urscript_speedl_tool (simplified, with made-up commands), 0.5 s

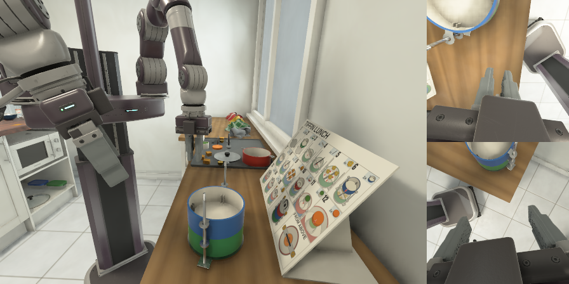R -169 131 294, 30 93 20, 54 0 -84, 94. L -54 213 533, 0 100 -1, -98 1 22, 16. Base. Camera 1250, 0 30 95, 100 -1 0

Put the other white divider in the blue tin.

right: speedl(in_tool([0.000, 0.000, 0.000, 0.00, 0.00, 0.00]), a=5)
right: rq_move(0)
left: speedl(in_tool([-0.236, 0.055, 0.033, 0.01, 0.00, -0.04]), a=5)
left: rq_move(211)
set_base([0.000, 0.000, 0.000])
